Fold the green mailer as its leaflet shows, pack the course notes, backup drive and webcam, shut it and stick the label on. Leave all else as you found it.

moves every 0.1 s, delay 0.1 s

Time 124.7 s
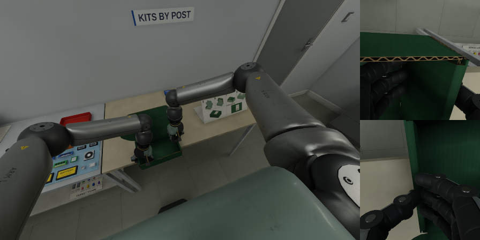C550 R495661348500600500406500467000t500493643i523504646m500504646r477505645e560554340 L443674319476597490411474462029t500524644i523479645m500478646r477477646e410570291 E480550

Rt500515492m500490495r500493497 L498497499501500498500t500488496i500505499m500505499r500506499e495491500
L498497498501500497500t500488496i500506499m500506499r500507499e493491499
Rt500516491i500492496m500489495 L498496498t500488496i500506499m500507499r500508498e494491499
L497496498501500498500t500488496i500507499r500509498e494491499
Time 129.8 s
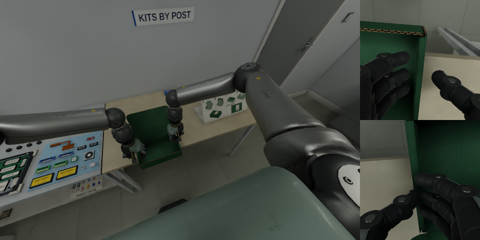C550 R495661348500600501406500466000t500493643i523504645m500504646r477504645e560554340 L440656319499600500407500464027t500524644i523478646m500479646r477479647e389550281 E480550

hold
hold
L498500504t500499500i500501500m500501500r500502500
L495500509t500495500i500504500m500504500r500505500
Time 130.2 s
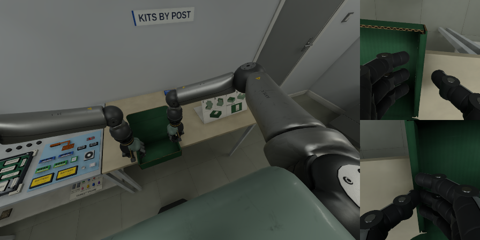C550 R495661348500600501406500466000t500493643i523504645m500504646r477504645e560554340 L440655320500600500407500464026t500523645i523478646m500479646r477479647e389550281 E480550

L494500511t500495500
L495500511500501500500t500495500i500504500m500504500r500505500
L495499511t500495500i500504500m500504500r500505500
L495500510t500495500i500504500m500504500r500505500
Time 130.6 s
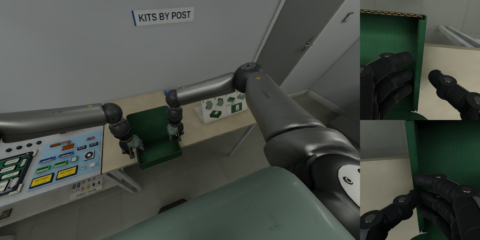C550 R495661348500600501406500466000t500493643i523504645m500504646r477504645e560554340 L438656325500600500406500465018t500519645i523482646m500483646r477484647e390550282 E480550

L497502506t500495500i500504500m500504500r500505500
L500505502t500495500i500504500m500504500r500505500
L501507500t500495500i500504500m500504500r500505500
L500508499t500495500i500504500m500504500r500505500
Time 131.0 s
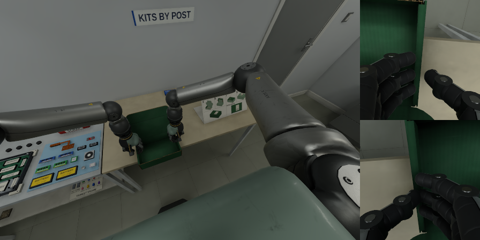C550 R495661348500600501406500466000t500493643i523504645m500504646r477504645e560554340 L437657327500600500406500465008t500513645i523487646m500488646r477490647e391552283 E480550

L500508499t500495500i500504500m500505500r500505500
L501508500t500495500i500504500m500505500
L499510499t500496500i500504500m500505500
L497512498t500497500i500504500m500504500r500500501
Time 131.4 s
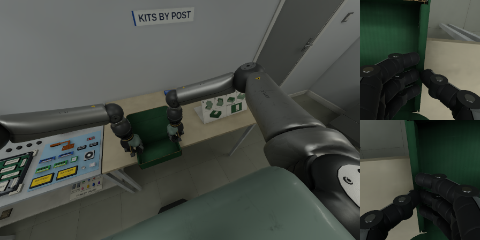C550 R494661348500600501406500467000t500493643i523504645m500504646r477504645e559554341 L437659328500600501406501466000t500508645i523491646m500492647r477497645e391553283 E480550

L496512498t500498499i500499500m500501499r500497501
L496511498t500492497i500503499m500504498r500501500
L497507498t500494498i500502499r500501501
L497504498i500502499m500503499
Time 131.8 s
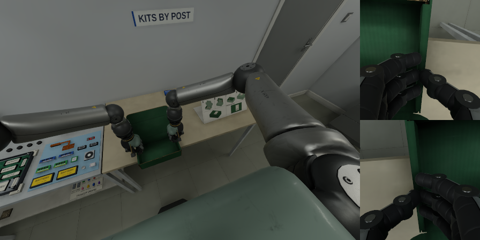C550 R494661348500600501406500467000t500493643i523504645m500504646r477504645e559554341 L437660328500600501406501466000t500505644i523493646m500493647r477496645e391553284 E480550

L497503498
hold
hold
R490504504 L486504504
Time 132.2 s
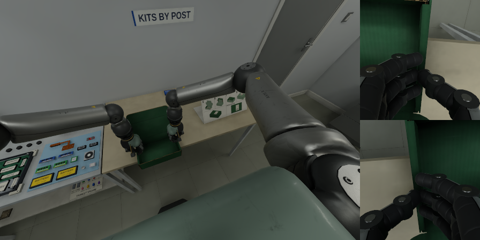C550 R494661348500600501406500466000t500493643i523504645m500504646r477504645e560554341 L437659328500600501406501466000t500505644i523494646m500492647r477496645e391553283 E480550

R479504510 L474504510m500505498
R471504513 L467505513t500496498r500502500e496499498
R471504514 L467505513t500495498i500502500m500506498e498496499
R471504514 L467505513t500495497r500503499e498499499
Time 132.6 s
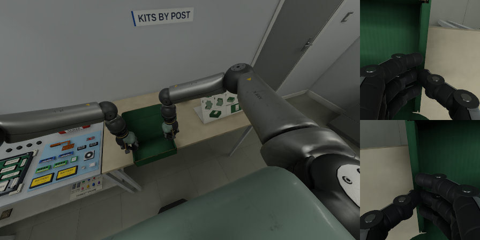C550 R483661354500600500406500467000t500493643i523504645m500504646r477504645e549555341 L425659334501600501406501466000t500505644i523494646m500491647r477495645e389552282 E480550

R472504513 L468505512t500494497i500502499m500507497
R472504513 L468505512t500493496i500503499r500504499
R472503513 L468505512499500501500t500492496m500508497
R472503513 L468505512r500505499
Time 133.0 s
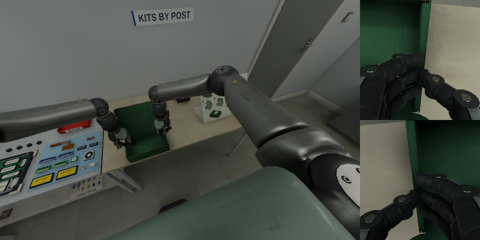C550 R472661359500600500406500467000t500493643i523504645m500504646r477504645e535556339 L414659339501600501406501466000t500505644i523494646m500491647r477496645e387551281 E480550

R472503513 L468505512t500491496i500504499m500508497
R472503513 L468505512t500490495m500509497
R474503513 L470506511t500489494i500505498m500509496r500506498
R484503508 L480506506t500488494m500510496
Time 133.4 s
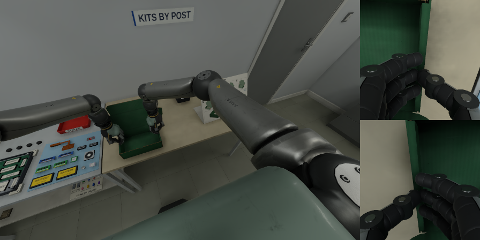C550 R461661364500600500406500467000t500493643i523504645m500504646r477504645e521558334 L403659345501600501406501466000t500505644i523494646m500492647r477496645e388552281 E480550

R494503502 Lr500507498
R500503500 Lt500487493i500506498
Lt500486492i500506497m500511495
Lt500485492i500507497r500508497
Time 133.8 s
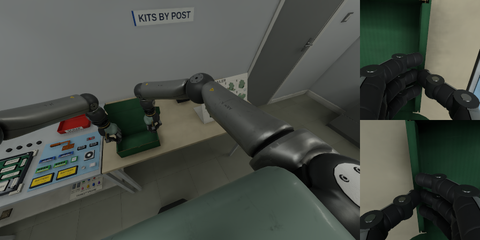C550 R459661365500600500406500467000t500493643i523504645m500504646r477504645e519559333 L401659346501600501406501466000t500505644i523494646m500492647r477496645e388552281 E480550

Rt500516491m500490495 L497505498
R500501499t500501500i500507502m500505501r500508502 L498503499t500494496i500500499m500504497r500500499
R500500499t500470506i500529506m500535505r500529506 L499501499t500512500i500487501m500492499r500487501
R500499499t500448504i500553502m500551502r500552502 L500499500t500524501i500481501m500486500r500480501
R501497498t500443502i500550500m500546500r500549500 L502496500i500483501m500482500
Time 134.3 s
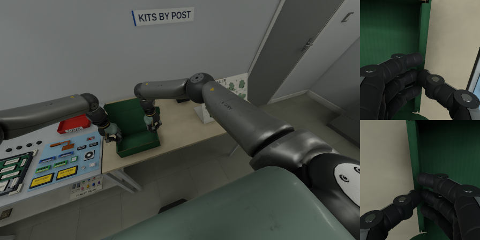C550 R459661365500600500406500467038t500475648i523528651m500531651r477528650e520558332 L401659345500600500406500466008t500512644i523485646m500486646r477487646e389552281 E480550

R501493498m500527497r500533497 L503492499t500518501i500486500r500484501
R503487497t500478496i500517497m500516496r500517497 L503487497r500492500
R508474490500501500500e511482506 L503478494i500496500
R514464483500502500500r500504499e523475510 L503471489
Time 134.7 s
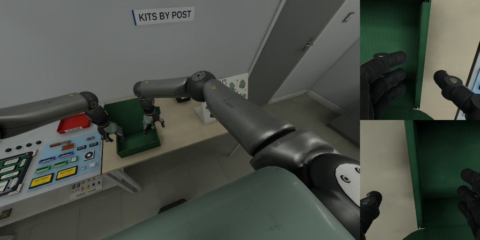C550 R461655363500600500406500467106t500437646i523562647m500560647r477561647e523553334 L402653344500600500406500466038t500529645i523472646m500473647r477473646e388548279 E480550

R527471479500503500500t500498499e535475513 L505472481r500499500
R540486476500504500500t500499500e544480512 L505478473
R547498475500505500500 L504488469e484490482
R548503475500506500500 L504495465
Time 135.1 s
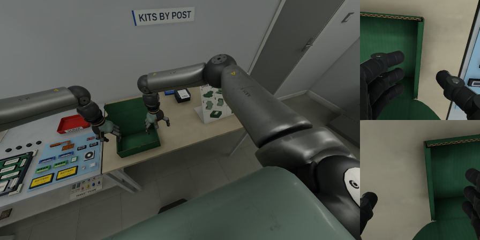C550 R473647355500600501404500472110t500435645i523563647m500563647r477563647e542545339 L404644336500600501406500466040t500530645i523472646m500472647r477472646e380542272 E480550

R547503476500506500500 L503497465
R547504476500505500500 L503500464
R547503475500505500500 L503500464
R547503475500506500500 L503499464
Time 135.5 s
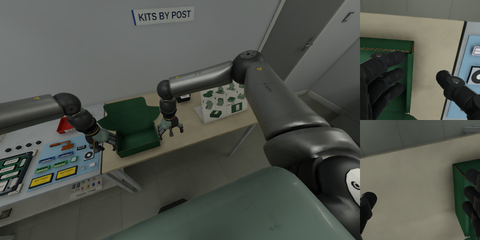C550 R493648345500600502402500480110t500435645i523563647m500563647r477563647e563546340 L405644321500600500406500466040t500530645i523472646m500472647r477472646e372541262 E480550

R548503476500506500500e544500494 L503499464500501500500
R547503476500505500500 L504500464
R546503476500505500500 L503500464
R546504476500506500500 L503500464e490500479
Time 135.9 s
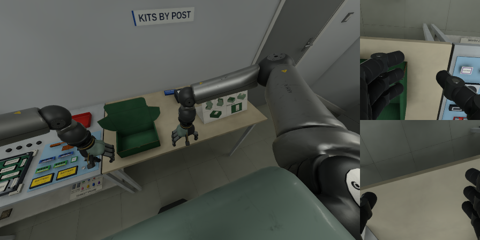C550 R513650335499600503401500488110t500435645i523563647m500563647r477563647e582547336 L406645306500600500406500466040t500530645i523472646m500472647r477472646e366542252 E480550

R547503477500506500500 L503499464e491499479
R546502477500505500500 L503499464
R547502476500505500500 L503500464
R543503477500505499500 L503500466
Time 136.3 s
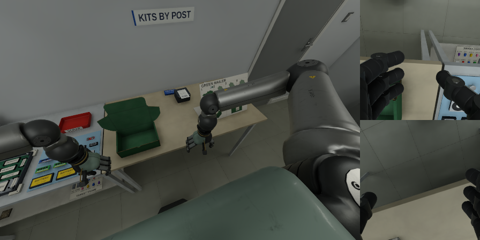C550 R536651324499600503400499498110t500435645i523563647m500563647r477563647e603549326 L408645288500600500406500466040t500530645i523472646m500472647r477472646e362542241 E480550

R526502486500504499500 L502500479
R509501495 L500500492
R500500500500500500500
hold
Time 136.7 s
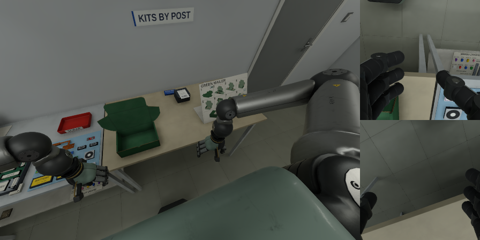C550 R542652321500600503400500501110t500435645i523563647m500563647r477563647e609550322 L408645283500600500406500466040t500530645i523472646m500472647r477472646e360543238 E480550

hold
hold
hold
L500499498
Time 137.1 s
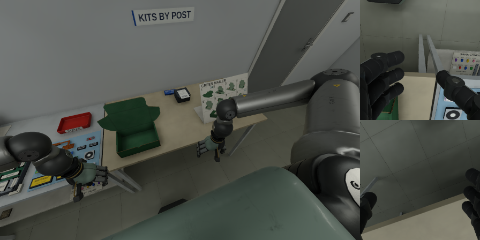C550 R542652321500600503400500501110t500435645i523563647m500563647r477563647e609550321 L408645283500600500406500466040t500530645i523472646m500472647r477472646e360543238 E480550

L500499498
hold
R501499499
hold
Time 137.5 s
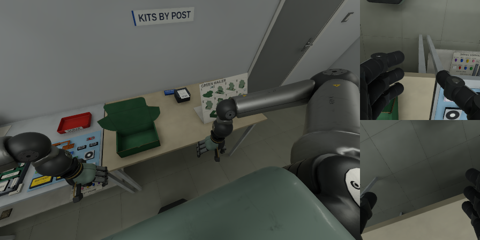C550 R542652321500600503400500501110t500435645i523563647m500563647r477563647e610550321 L408645283500600500406500466040t500530645i523472646m500472647r477472646e360543237 E480550

hold
B500498503
B502492510
B505483522
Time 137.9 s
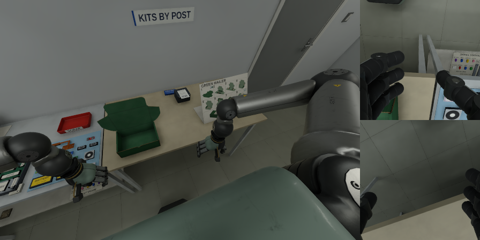C550 R543652321500600503400500501110t500435645i523563647m500563647r477563647e610550322 L408645283500600500406500466040t500530645i523472646m500472647r477472646e361543237 E480550

B509474533
L503499501500500501500 B511465544
B514458553
B516452561
